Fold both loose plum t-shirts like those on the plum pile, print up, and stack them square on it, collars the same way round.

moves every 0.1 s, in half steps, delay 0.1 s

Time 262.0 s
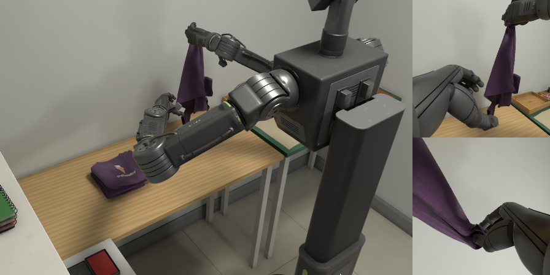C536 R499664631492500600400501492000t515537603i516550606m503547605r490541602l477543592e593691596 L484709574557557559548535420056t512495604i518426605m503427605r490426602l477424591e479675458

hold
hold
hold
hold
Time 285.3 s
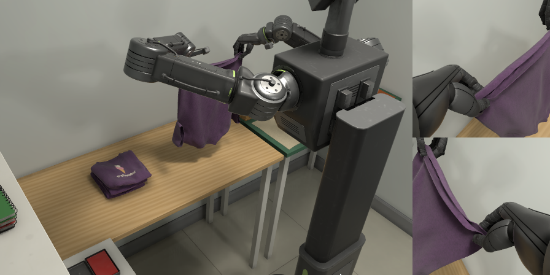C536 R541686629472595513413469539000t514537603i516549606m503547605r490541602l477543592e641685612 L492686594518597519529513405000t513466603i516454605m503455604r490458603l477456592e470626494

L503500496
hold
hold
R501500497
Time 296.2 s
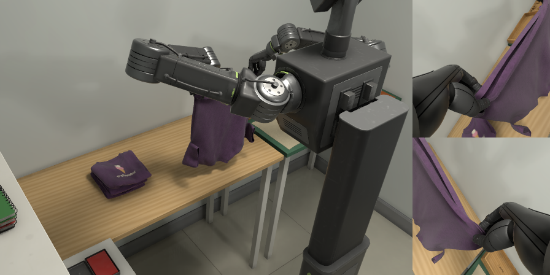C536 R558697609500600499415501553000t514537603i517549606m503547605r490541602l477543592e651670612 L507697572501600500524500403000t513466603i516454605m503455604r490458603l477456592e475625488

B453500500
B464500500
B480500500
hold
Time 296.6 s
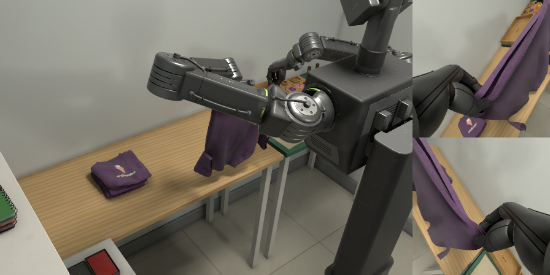C536 R572695589499600501415499553000t514537603i517549606m503547605r490541602l477543592e662670596 L521695553500600501524501403000t513466603i516454605m503455604r490458603l477456592e486625473

hold
hold
hold
hold
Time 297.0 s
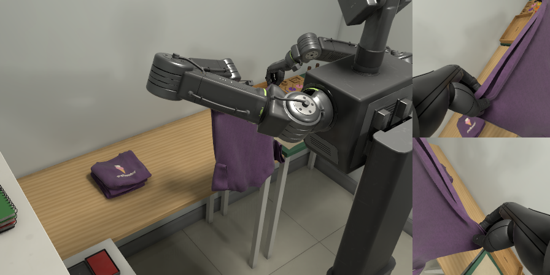C536 R570697592500600499415501553000t514537603i517549606m503547605r490541602l477543592e663670595 L520697555501600500524500403000t513466603i516454605m503455604r490458603l477456592e487625472

hold
hold
hold
hold
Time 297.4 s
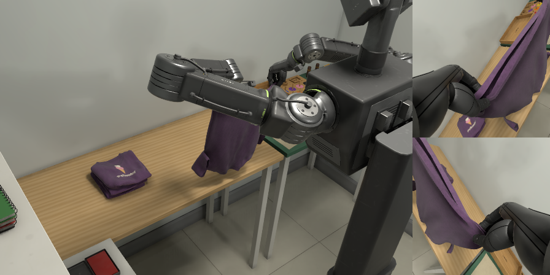C536 R572696590500600500415500553000t514537603i517549606m503547605r490541602l477543592e663670595 L521695553500600501524501403000t513466603i516454605m503455604r490458603l477456592e487625471

hold
hold
hold
hold
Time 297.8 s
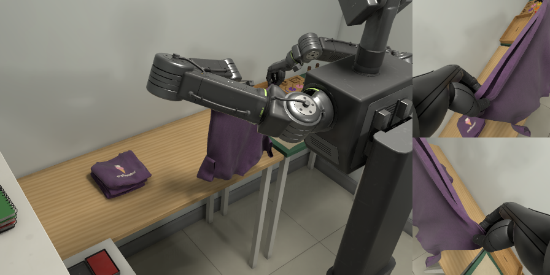C536 R571696591500600500415500553000t514537603i517549606m503547605r490541602l477543592e663670595 L520696554500600500524500403000t513466603i516454605m503455604r490458603l477456592e487625472

hold
hold
hold
hold
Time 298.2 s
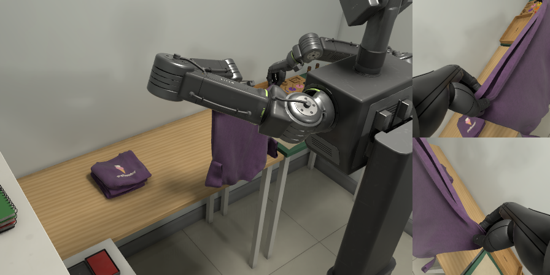C536 R571696590500600500415500553000t514537603i517549606m503547605r490541602l477543592e663670595 L521696554500600500524500403000t513466603i516454605m503455604r490458603l477456592e487625472

hold
hold
hold
hold
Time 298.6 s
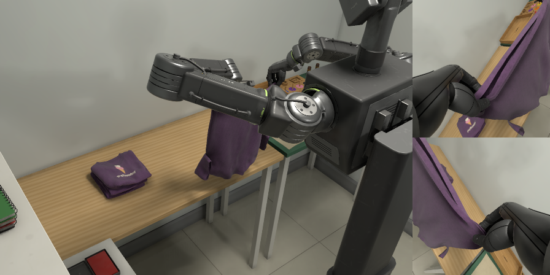C536 R571696590500600500415500553000t514537603i517549606m503547605r490541602l477543592e663670595 L521696554500600500524500403000t513466603i516454605m503455604r490458603l477456592e487625472

hold
hold
hold
hold
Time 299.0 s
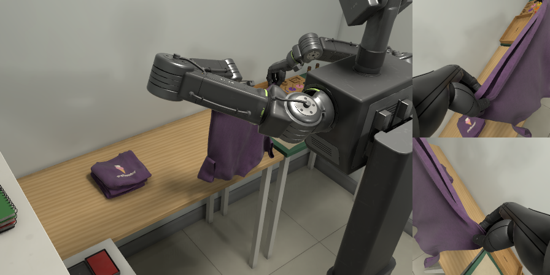C536 R571696591500600500415500553000t514537603i517549606m503547605r490541602l477543592e663670595 L521696554500600500524500403000t513466603i516454605m503455604r490458603l477456592e487625472

hold
hold
hold
hold
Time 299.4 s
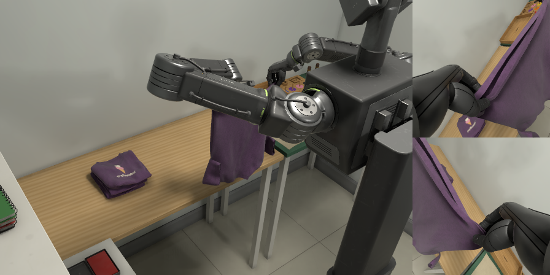C536 R571696591500600500415500553000t514537603i517549606m503547605r490541602l477543592e663670595 L521696554500600500524500403000t513466603i516454605m503455604r490458603l477456592e487625472

hold
hold
hold
hold
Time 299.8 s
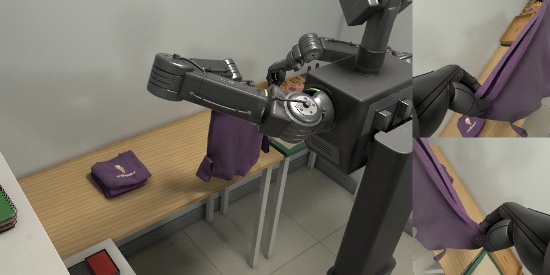C536 R571696591500600500415500553000t514537603i517549606m503547605r490541602l477543592e663670595 L521696554500600500524500403000t513466603i516454605m503455604r490458603l477456592e487625472

hold
hold
hold
hold
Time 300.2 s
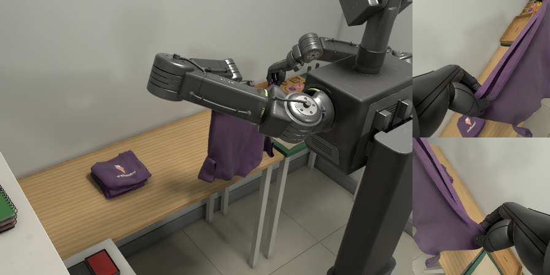C536 R571696591500600500415500553000t514537603i517549606m503547605r490541602l477543592e663670595 L521696554500600500524500403000t513466603i516454605m503455604r490458603l477456592e487625472

hold
hold
hold
hold
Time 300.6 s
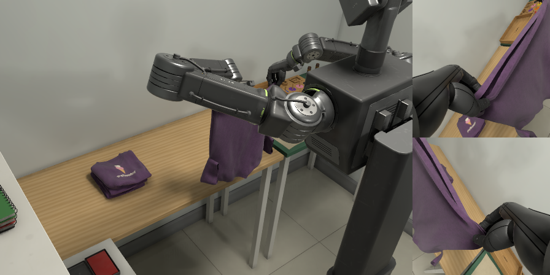C536 R571696591500600500415500553000t514537603i517549606m503547605r490541602l477543592e663670595 L521696554500600500524500403000t513466603i516454605m503455604r490458603l477456592e487625472

hold
hold
hold
hold
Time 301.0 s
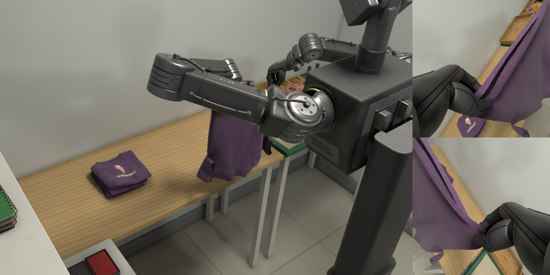C536 R571696591500600500415500553000t514537603i517549606m503547605r490541602l477543592e663670595 L521696554500600500524500403000t513466603i516454605m503455604r490458603l477456592e487625472

hold
hold
hold
hold
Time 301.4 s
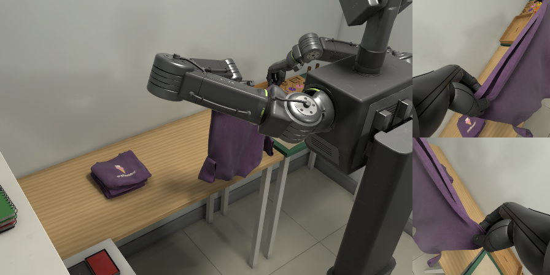C536 R571696591500600500415500553000t514537603i517549606m503547605r490541602l477543592e663670595 L521696554500600500524500403000t513466603i516454605m503455604r490458603l477456592e487625472

hold
hold
hold
hold
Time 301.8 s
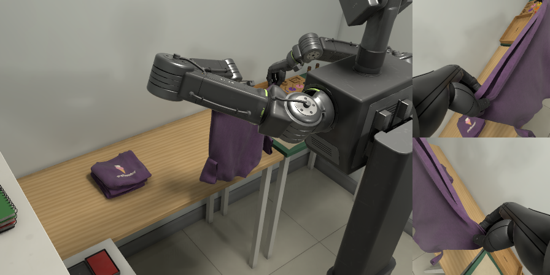C536 R571696591500600500415500553000t514537603i517549606m503547605r490541602l477543592e663670595 L521696554500600500524500403000t513466603i516454605m503455604r490458603l477456592e487625472

hold
hold
hold
hold
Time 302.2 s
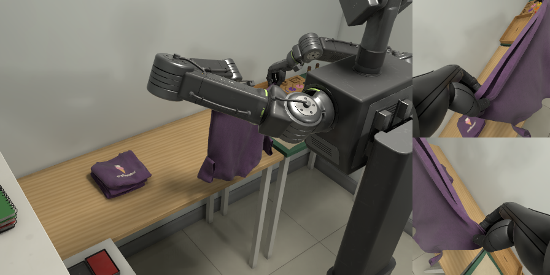C536 R571696591500600500415500553000t514537603i517549606m503547605r490541602l477543592e663670595 L521696554500600500524500403000t513466603i516454605m503455604r490458603l477456592e487625472

hold
hold
hold
hold
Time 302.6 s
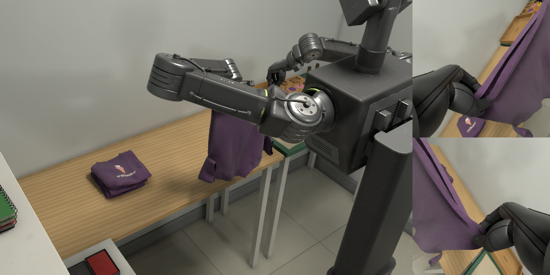C536 R571696591500600500415500553000t514537603i517549606m503547605r490541602l477543592e663670595 L521696554500600500524500403000t513466603i516454605m503455604r490458603l477456592e487625472

hold
hold
hold
hold
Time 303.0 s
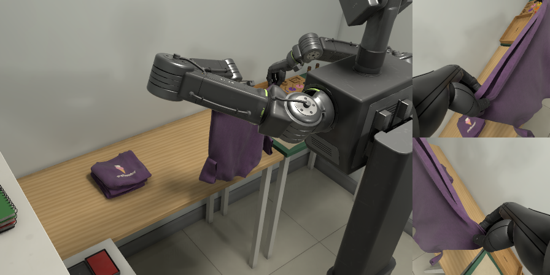C536 R571696591500600500415500553000t514537603i517549606m503547605r490541602l477543592e663670595 L521696554500600500524500403000t513466603i516454605m503455604r490458603l477456592e487625472

hold
hold
hold
hold
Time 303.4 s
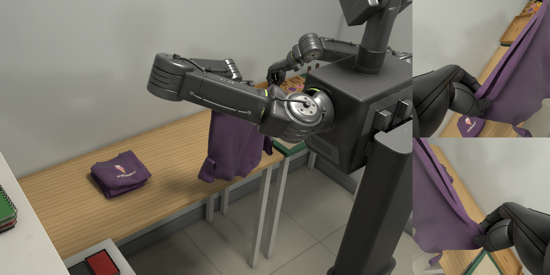C536 R571696591500600500415500553000t514537603i517549606m503547605r490541602l477543592e663670595 L521696554500600500524500403000t513466603i516454605m503455604r490458603l477456592e487625472

hold
hold
hold
hold
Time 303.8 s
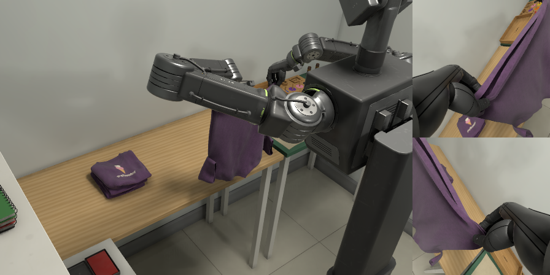C536 R571696591500600500415500553000t514537603i517549606m503547605r490541602l477543592e663670595 L521696554500600500524500403000t513466603i516454605m503455604r490458603l477456592e487625472

L501500497
R501506497e498508501 L501506497e501508502
R501516497e498518501 L501518497e501518502
R501532497e498534501 L501532497e501534502
R502546499e500548500 L502546499e499548503
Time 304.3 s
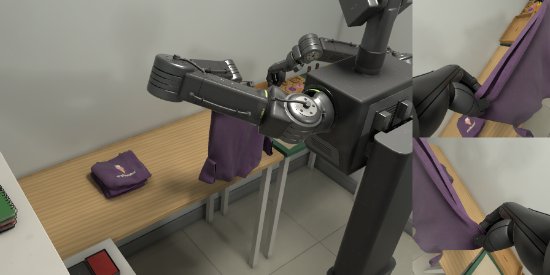C536 R571697590500600500415500553000t514537603i517549606m503547605r490541602l477543592e663671595 L521697554500600500524500403000t513466603i516454605m503455604r490458603l477456592e487626472

R502560499e501558497 L502560499e500560504
R502566499e501562497 L501566497e498564505
R502564499e501560497 L501564497e499560503
R503560496e500558500 L501558497e499558503
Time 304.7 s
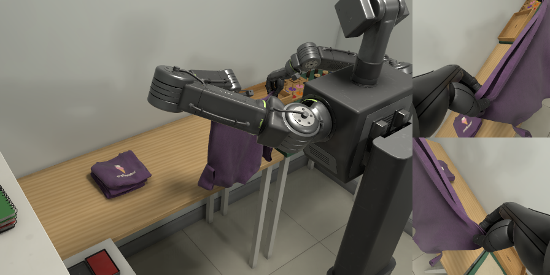C536 R571705591500600500415500553000t514537603i517549606m503547605r490541602l477543592e663679595 L521706554500600500524500403000t513466603i516454605m503455604r490458603l477456592e487634472

R503558496e500558500 L501556497e501558502
R504556498e500558500 L501558497e501558502
R502556499e500558500 L501558497e501560502
R502554499e498556501 L501554497e501556502
